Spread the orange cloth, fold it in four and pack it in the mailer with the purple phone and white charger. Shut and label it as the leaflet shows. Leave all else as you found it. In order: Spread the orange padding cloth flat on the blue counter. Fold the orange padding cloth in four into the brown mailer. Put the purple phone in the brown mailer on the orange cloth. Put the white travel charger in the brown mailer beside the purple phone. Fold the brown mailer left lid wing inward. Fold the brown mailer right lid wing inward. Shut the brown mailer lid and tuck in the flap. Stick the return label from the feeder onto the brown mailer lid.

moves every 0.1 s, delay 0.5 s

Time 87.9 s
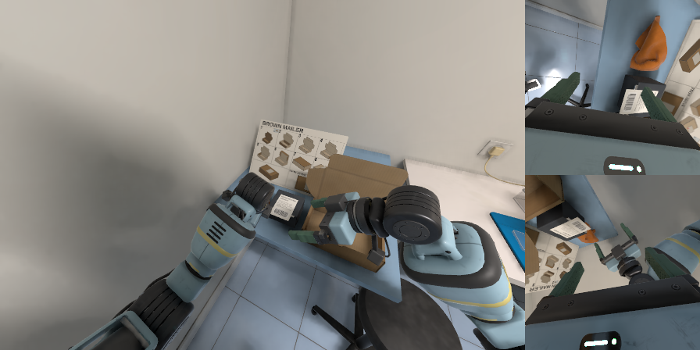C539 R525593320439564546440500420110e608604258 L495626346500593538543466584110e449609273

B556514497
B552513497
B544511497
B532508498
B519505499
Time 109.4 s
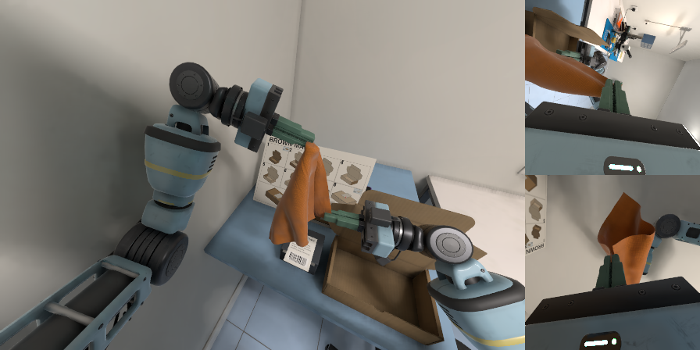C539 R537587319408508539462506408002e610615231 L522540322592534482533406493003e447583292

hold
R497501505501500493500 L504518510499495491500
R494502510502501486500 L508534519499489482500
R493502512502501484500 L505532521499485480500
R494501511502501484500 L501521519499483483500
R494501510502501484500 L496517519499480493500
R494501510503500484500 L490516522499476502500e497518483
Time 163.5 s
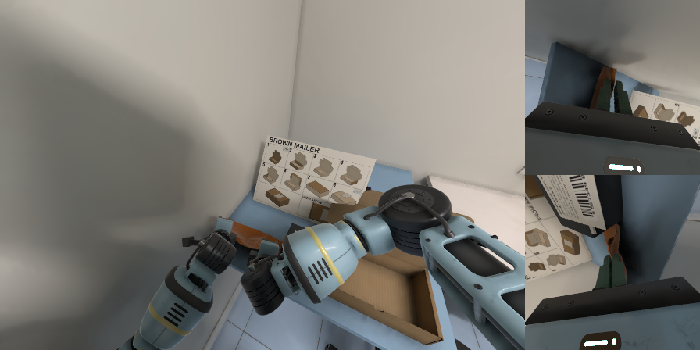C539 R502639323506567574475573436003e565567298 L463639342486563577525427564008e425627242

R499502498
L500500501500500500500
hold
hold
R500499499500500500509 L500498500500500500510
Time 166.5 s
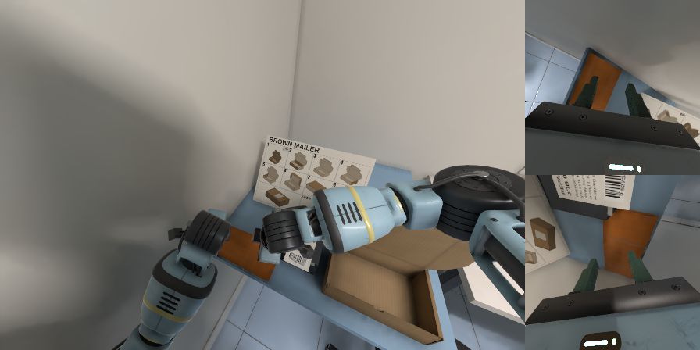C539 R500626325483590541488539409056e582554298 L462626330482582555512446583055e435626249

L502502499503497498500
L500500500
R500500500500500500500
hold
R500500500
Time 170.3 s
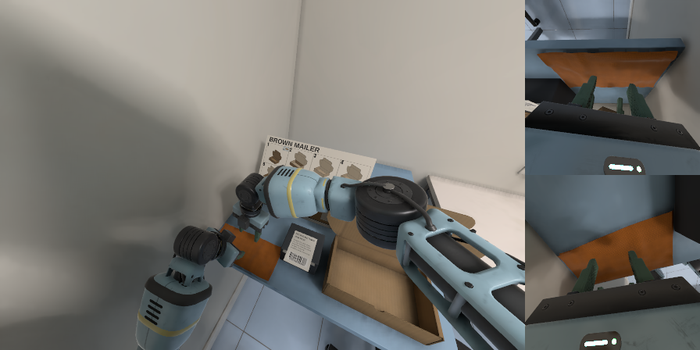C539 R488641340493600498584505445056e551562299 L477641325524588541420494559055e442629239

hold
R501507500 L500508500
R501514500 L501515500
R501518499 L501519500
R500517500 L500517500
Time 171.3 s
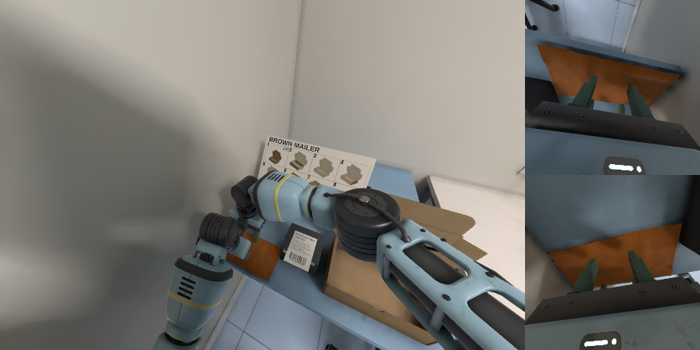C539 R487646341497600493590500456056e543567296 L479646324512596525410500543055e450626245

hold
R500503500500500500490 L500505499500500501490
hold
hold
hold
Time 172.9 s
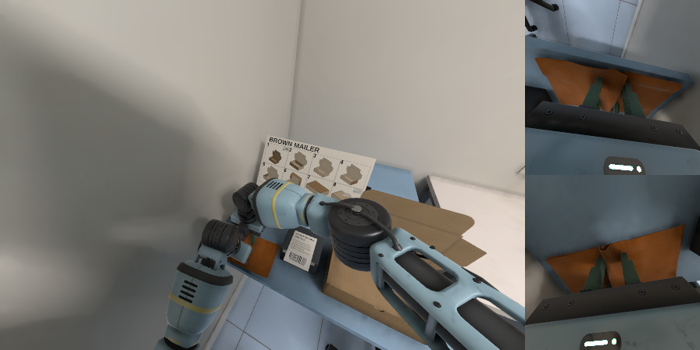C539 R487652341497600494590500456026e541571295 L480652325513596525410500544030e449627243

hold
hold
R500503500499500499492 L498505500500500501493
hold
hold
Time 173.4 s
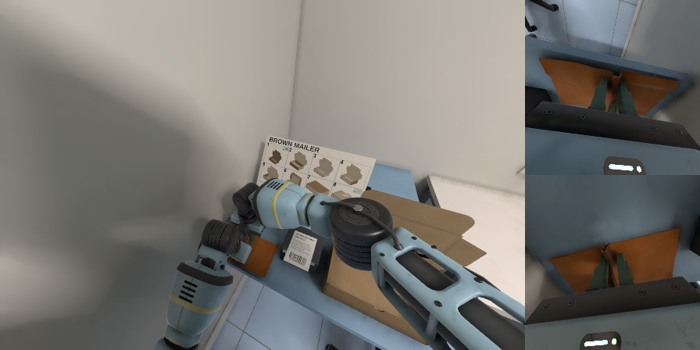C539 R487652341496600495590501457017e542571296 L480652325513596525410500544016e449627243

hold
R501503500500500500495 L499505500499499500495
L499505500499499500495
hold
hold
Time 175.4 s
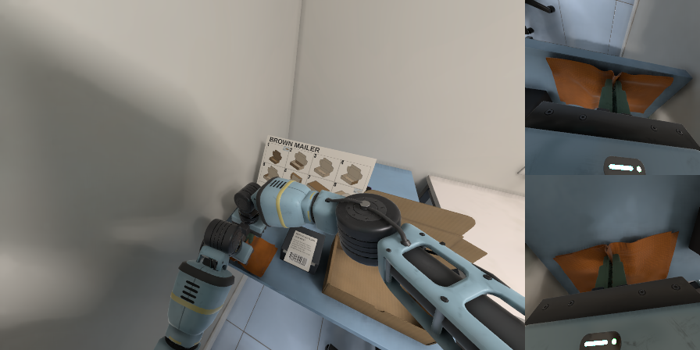C539 R489650340493600497588505453004e545569296 L480650325509596527412495547003e449626243

R519469498511514514500 L511471504512514513500
R520468498511515514500 L511470504512514513500
R520467498512514515500 L511469505512514513500
R520467498512514515500 L513470505511514513500
R522466498512515514500 L514469505511514512500
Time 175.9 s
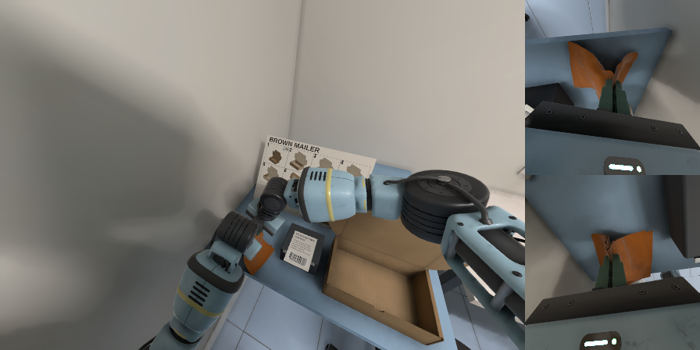C539 R496634340472595516573531439004e572558299 L484634326496591541427469561003e447624250

R525465498511515512500 L516468506511515510500
R526467498510515509500 L518468506511516508500
R528467499510516506500 L520468507511516507500
R528469499509516505500e521498485 L520470507510516505500
R520479499506511504500 L514480505506511503500
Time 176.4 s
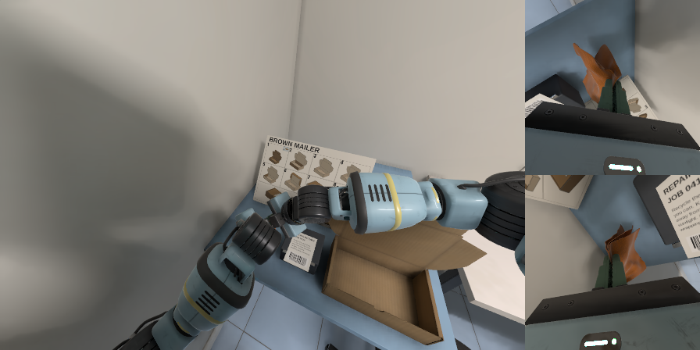C539 R506617338457579544543561434004e597553293 L491617329490577563456440567003e445620258

hold
R504499501
L498501501
hold
hold
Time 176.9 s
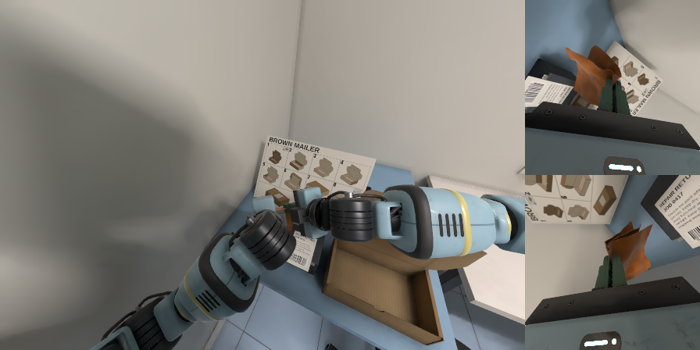C539 R518600337461562568516577438004e613555283 L502600332503562578484423562003e444614267

hold
B500500496
B500500486
B500501471
B500502456
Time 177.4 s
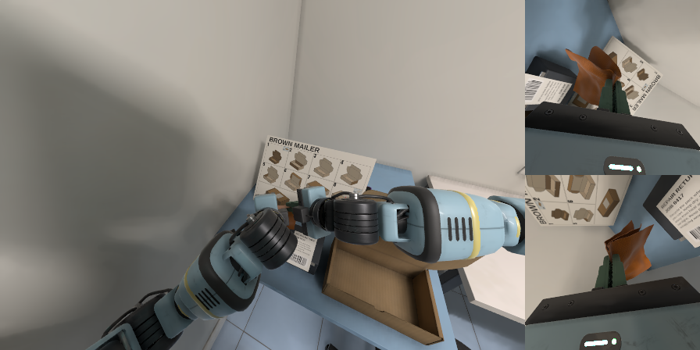C539 R519599337461561569514578439004e614555282 L503599332504561579486422561003e444614269

B500502444
B501502436
B501502430
B501502429
B501502432
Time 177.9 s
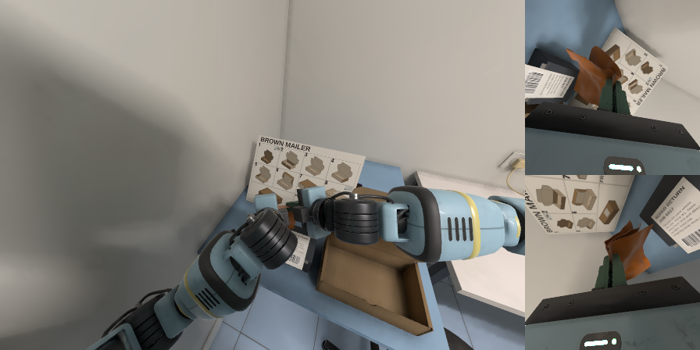C539 R519599337461561569514578439004e614555282 L503599332504561579486422561003e444614268

B501502437
B501501447
B500501459
B500501473
B500500488
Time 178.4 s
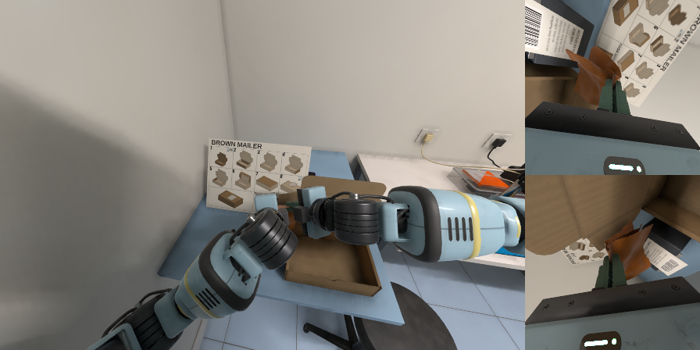C539 R519599337461561569514578439004e612555285 L503599332503561579486422561003e442614267

hold
hold
hold
hold
R500500500500500500500 L500500500500500500500
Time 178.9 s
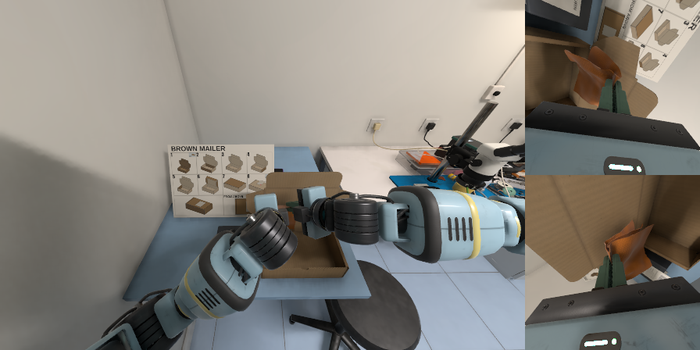C539 R519599337461561569514578439004e614555282 L503599332503561579486422561003e444614269

hold
hold
hold
hold
hold
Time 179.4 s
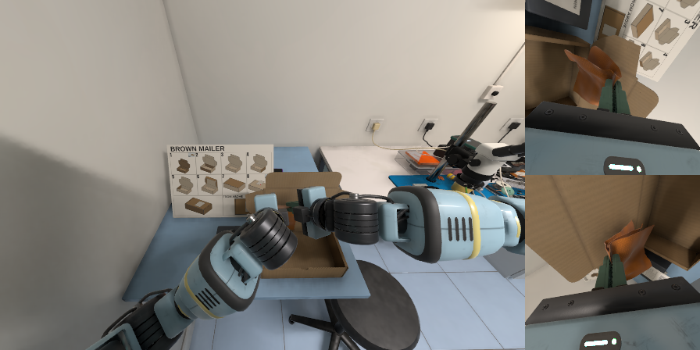C539 R519599337461561569514578439004e614555282 L503599332503561579486422561003e444614269

hold
hold
hold
hold
hold
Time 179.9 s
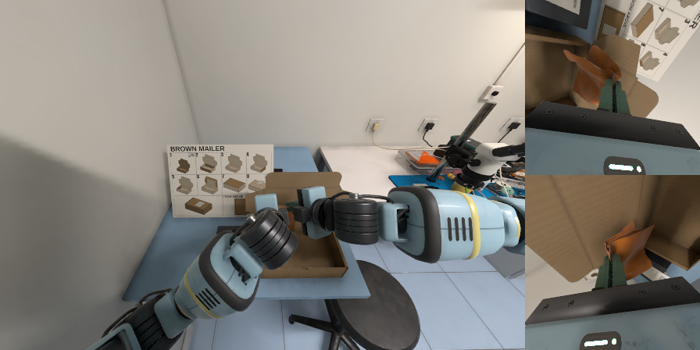C539 R519599337461561569515578439004e614555282 L503599332504561579486422561003e444614269

hold
hold
hold
hold
hold
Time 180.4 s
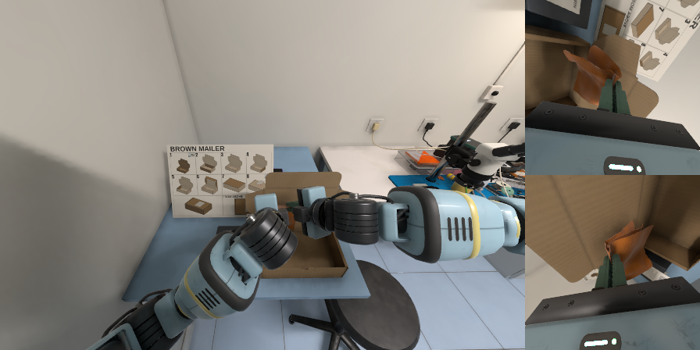C539 R519599337461561569515578439004e614555282 L503599332504561579486422561003e444614268

hold
R515506501492507498500 L513507506491507500500
R530513502484514497500 L526513511483513499500
R532517503483515497500 L527517513483514498500
R527522505487513498500 L521522512487512498500
R516528508495509498500 L511529513496507499500
R507534510503504499500 L502534514504502500500
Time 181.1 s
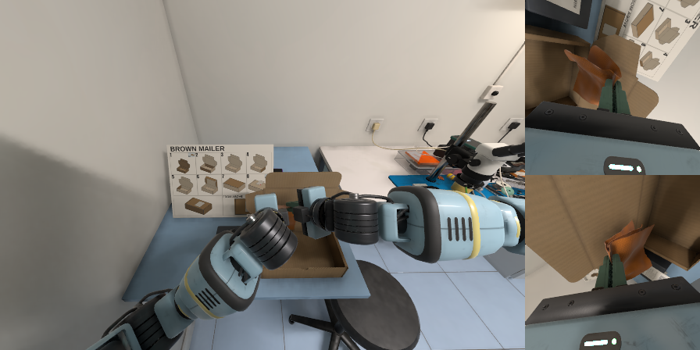C539 R520599337462563568514577438004e614555282 L504600333505563578487423563003e444614269

R503537511507501500500e496522500 L497537513507499501500
R502536509508500500500 L496536510508499501500
R502532499507500500500 L496533500507499501500
R502528489505501500500 L497528490506499501500
R502523481505501499500 L497524483505499501500
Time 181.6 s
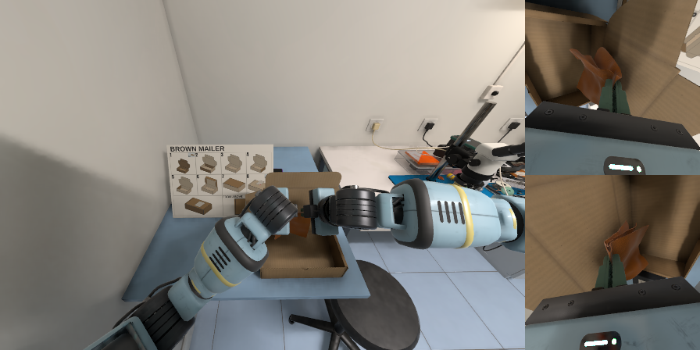C539 R532611340478576561501562422003e615555281 L516612339521576561499438578003e450611271

R502520478505501499500 L497522479504500501500
R503521478504500500500 L497522479504500501500
R503521480503500500500 L497522482504499501500
R502521481503501500500e501516491 L497522483503499501500
R502520483503501500500e500514492 L497521484503499501500
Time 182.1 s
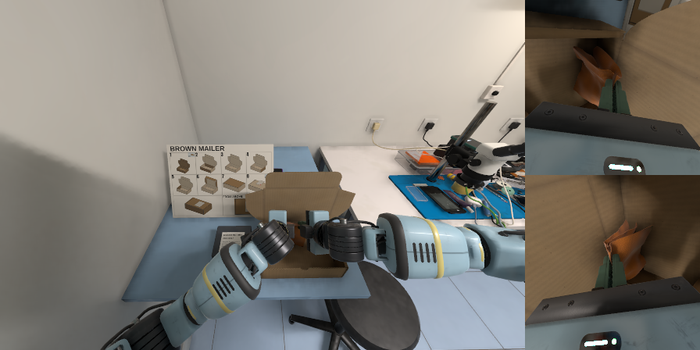C539 R532628339478569569501571430003e614568279 L516629339521568570499429570003e444618263

R501512489 L496513491
hold
R502501499501500499500
L497501501
hold
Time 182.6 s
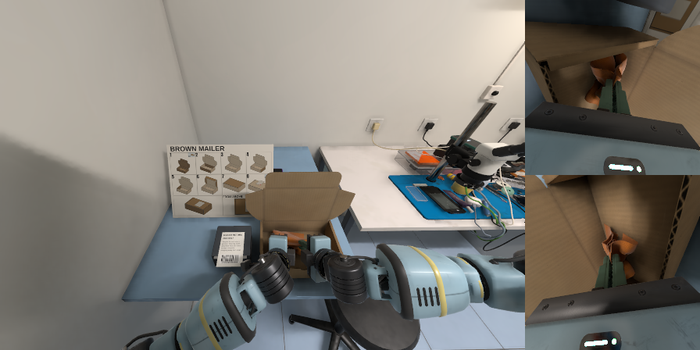C539 R532638330478564573501575434003e615578274 L516639329521564574499425566003e439624252

R502500499500501500510 L497501501500499501510
R502499500500501500505 L496500501500499501505
R500497500500500500508 L498498500
R499497500 L500497500501500500504
R499496498 L500495499
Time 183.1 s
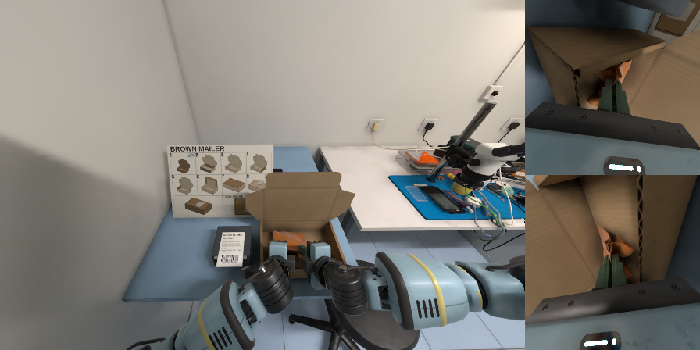C539 R533642327478563575501577436003e615580273 L516642326521563575499424565003e438625250

R502488490 L498488490
R505478483 L496478482
R505469482 L496469481
R503462486e510481499 L498462486
R502456491e508477502 L500456491
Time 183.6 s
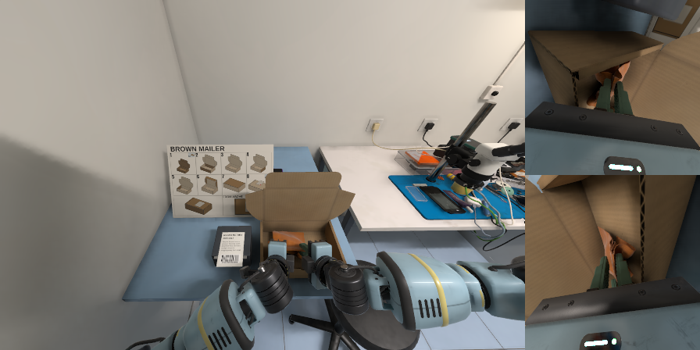C539 R533641327478563575501577436014e615580273 L515641327520563575499423564014e438625250

R501456494e506477503 L500455494
R500472496 L500471496
hold
R500499501
hold
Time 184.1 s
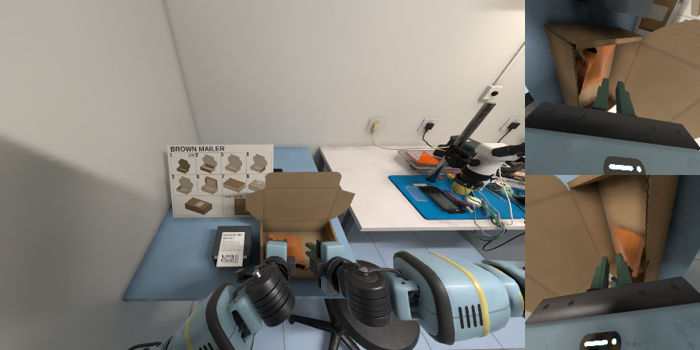C539 R535628320478563575501577436014e620574271 L513628319520563575499423564014e438625249

hold
hold
hold
hold
hold
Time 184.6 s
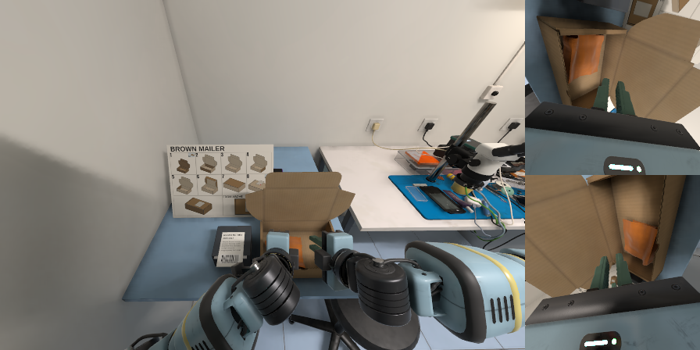C539 R535615318478563575501577436014e622568272 L513616317520563575500423564014e442624253

R519501508491510505540 L501496499499501498516
R538503515482520510540 L502492499499501496500
R547502517478523512540 L503491498499502495500
R547503515478523512540 L503491498499502494500
R544502515478524511540 L502491498499502494500
R544502515478524512537e509485489 L503491498499503495500
R542501513478524512500 L503491499499503495500
R541501510478524512500 L503491499499502495500
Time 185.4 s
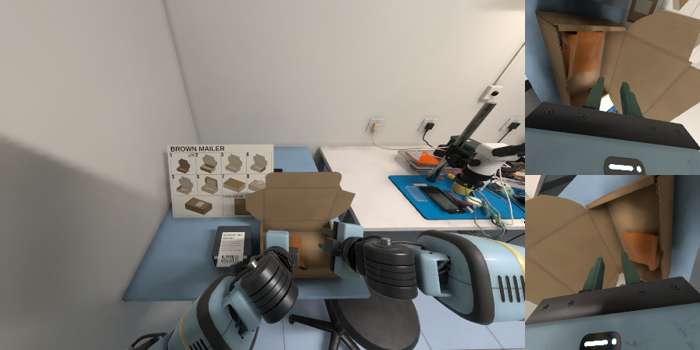C539 R546616322485573566480564425038e626565268 L514614317523563574497424565030e442624253

R540501506479523512500 L502492498499502495500
R540501502480524511500 L502491498500502495500
R539501500486528507500 L502492498500502495500
R541501498492532502500 L502491498499502494500
R543501494495533499500 L502491498499502494500
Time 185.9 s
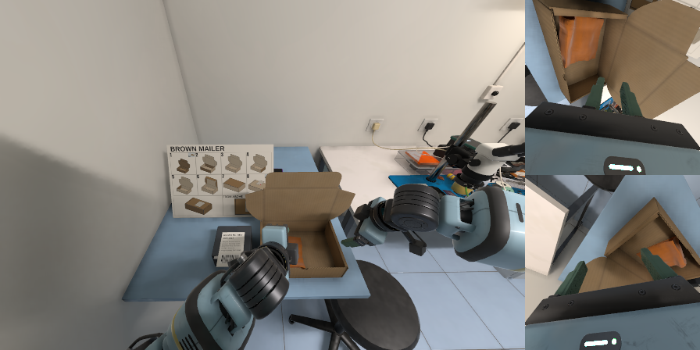C539 R570617329489592538435522427097e633557260 L515609316533561572493426567030e442624252

R543501491496534498500 L503491498499502495500
R540502488496534498500e508494483 L503491498499503495500
R538502486496534498500e507494484 L502490498499503495500
R536502487496534498500e506497485 L502491498499502495500
R534503488496533498500e504498489 L503491498499502495500
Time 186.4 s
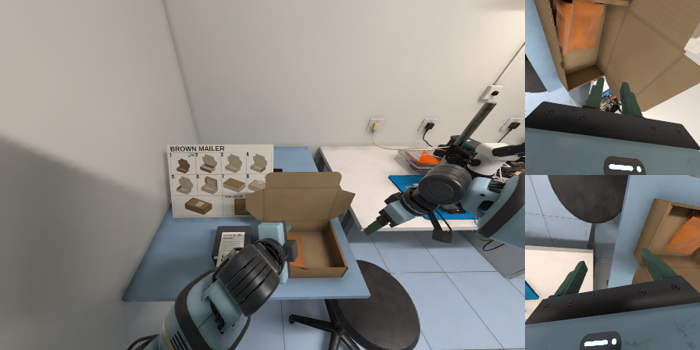C539 R592617330489598519405495469097e636555255 L516604315542558570487428568030e442624252

R534503488496533499500 L502491498499502494500
R533503489497534501500 L502491498499502494500
R532504491498534504500 L502492498499502495500
R532503492499533507500 L502491498499502495500
R532504493500533508500 L503490498499503495500
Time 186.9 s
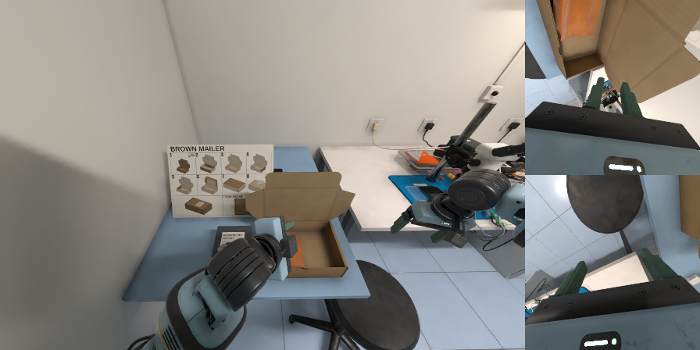C539 R611618324502599515404497526097e640553246 L517599314550555567484430570030e442624252

R532505494500533508500 L503491498499503495500
R531505495500533507500 L502491499500502495500
R531505496500533507500 L502491498500502494500
R529505497500532508500 L502491497499502494500
R529505497500533508500 L502491498499502495500
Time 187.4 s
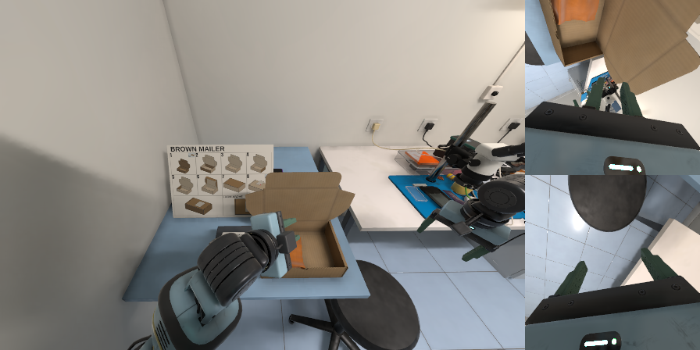C539 R631620317502600508444495582097e642553240 L518594313558551563480433572030e443624252

R528504497500533507500 L502490498499502495500
R528505497500533507500 L502490498499502495500
R528505498500533508500 L502491498499503495500
R528505498499533508500 L502491498499502495500
R528504498500533507500 L502490498499502495500
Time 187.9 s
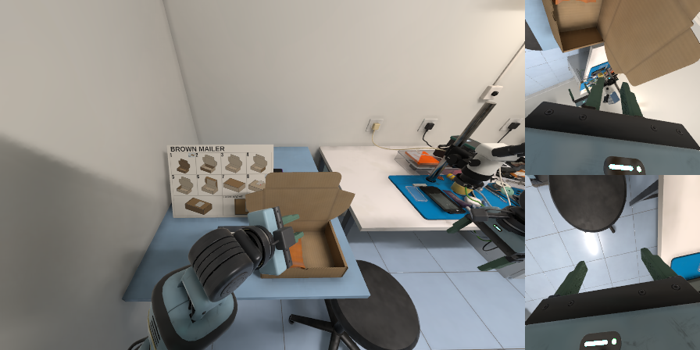C539 R648623315492599510504491599097e643553236 L520589312566545560476437573030e443624251

R527504498500530506500 L502491498499502495500
R517502499500519504500e500498504 L501495499
R505501500 L501499500500501499500
hold
hold
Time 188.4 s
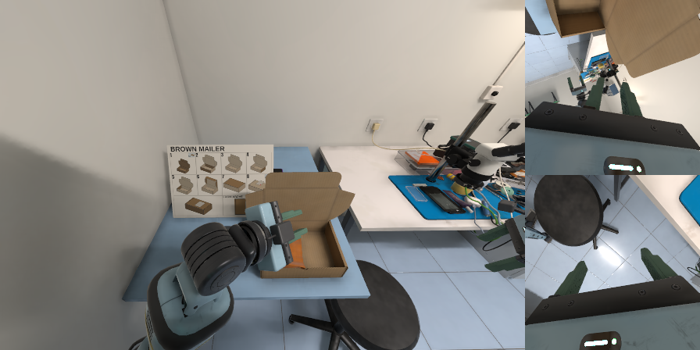C539 R664625313485597517563496577097e643554236 L521584311572539557473440576030e444624252

B500500501
L500500500 B503501509
B509504525
B515507542
B519509555
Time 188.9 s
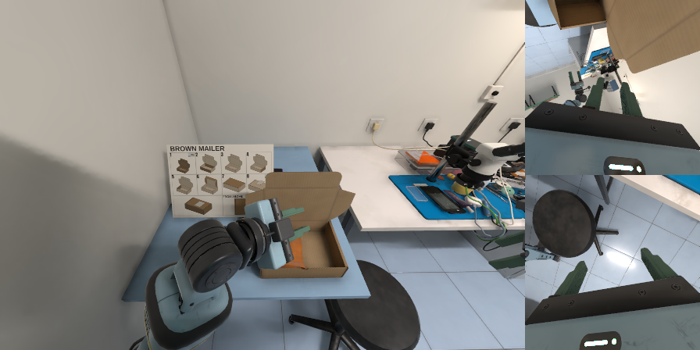C539 R669625313484597521580500561097e643553236 L521581310575537555473442577030e445623252

B522510563
B523511566
B522511564
B519509556
B515507545
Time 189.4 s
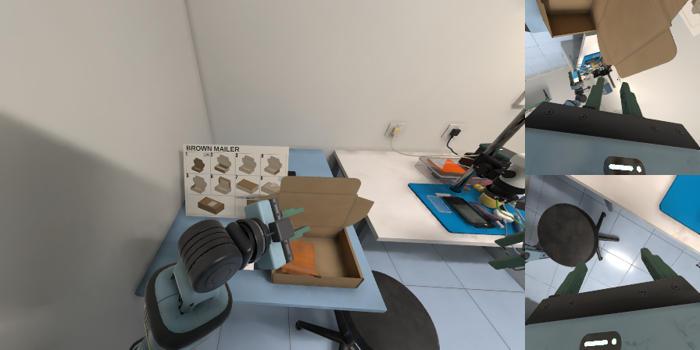C539 R669626313484597521579500561097e644554232 L521581310575537555473442576030e446623252

B510505529
B504502512
B502499509
B504496519
B508494534
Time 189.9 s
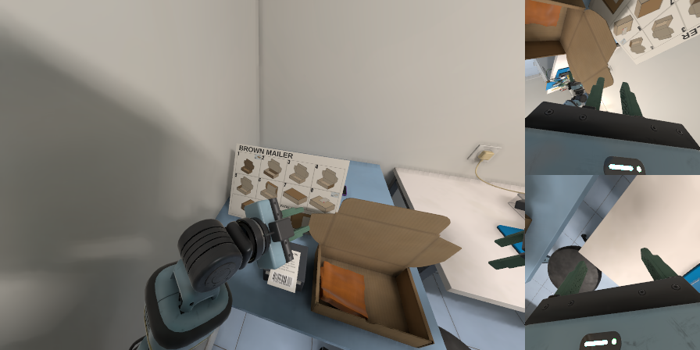C539 R669625312484597520579500561097e644553232 L521581310575537555473442577030e446623252

B511492547
B514491558
B516490566
B516489570
B517489573
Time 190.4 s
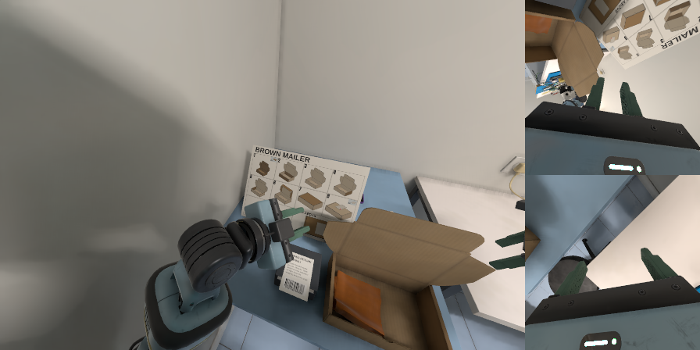C539 R669625313484597521579500561097e643554235 L521581310575537555473441576030e445624253

B517489571
B516490568
B514491561
B512492551
B509494538
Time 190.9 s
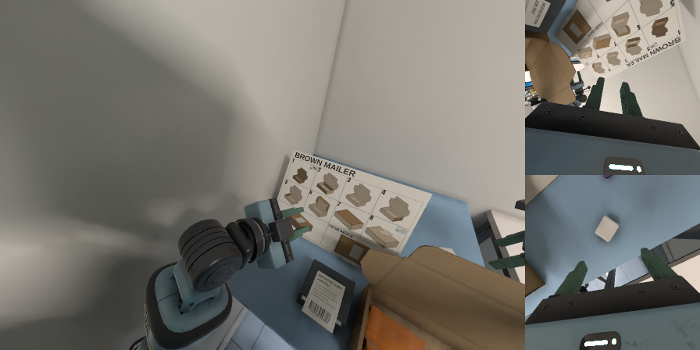C539 R669626313484597521579500561097e643553231 L521581310575537555473442576030e445623253

B505496524
B502498511
hold
hold
hold
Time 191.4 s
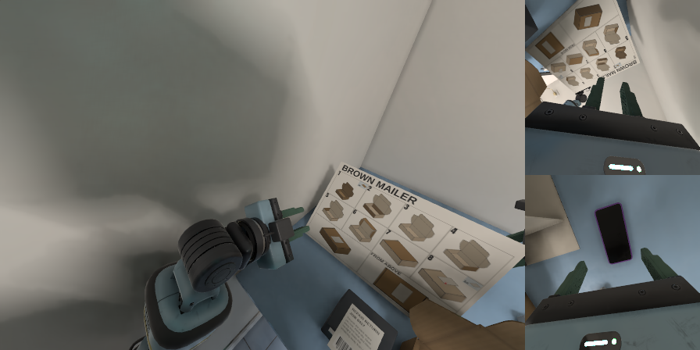C539 R669626313484597520579500561097e643553236 L521581310575537555473442577030e445623252

hold
R503519497
R506537493
R505541495
R502534499500501500500
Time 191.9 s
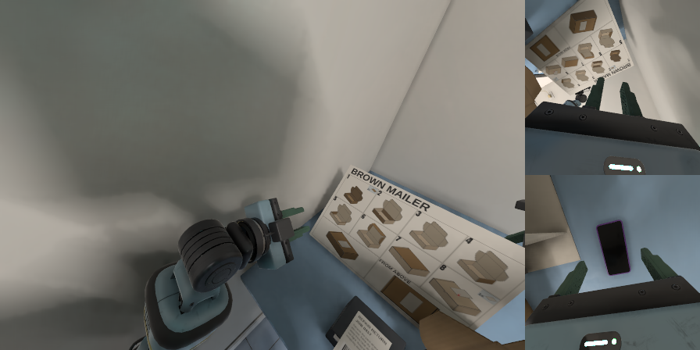C539 R669625313484597521579500561097e643554236 L521581310575537555473442576030e445623252

R498530502
R497527504500500500500
R496525505
R496522505
R497514503
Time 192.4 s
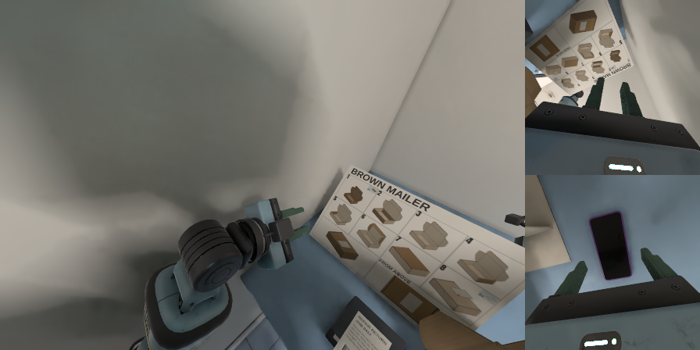C539 R671639311484597521579500561097e642557239 L521581310575537555473442576030e444623252

hold
R499507501
hold
hold
R499504501
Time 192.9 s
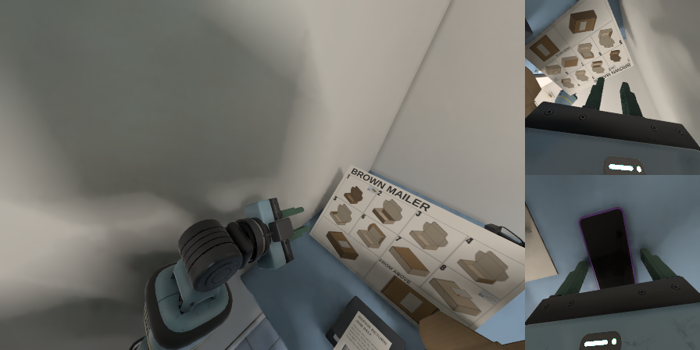C539 R670651313485597521580499560095e639565246 L521581310575537555473442576030e445624252

R499502502499499501460
R499501502499499501460
R498501501499500502460
R497501499500500502460
R497501499500499501490
R498501499499499501490
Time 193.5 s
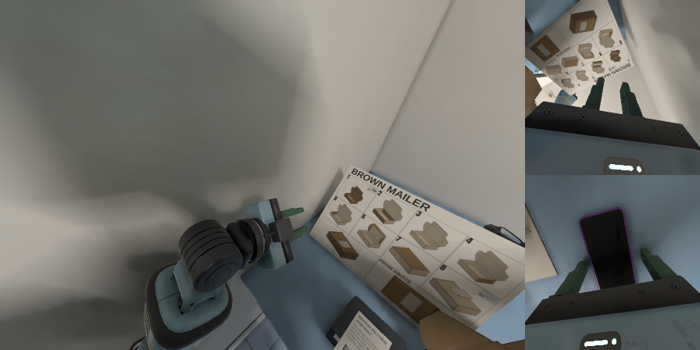C539 R670651313486597521580499560095e639565245 L521581310575537555473442576030e445624252

R498501500499500501490
hold
hold
hold
hold
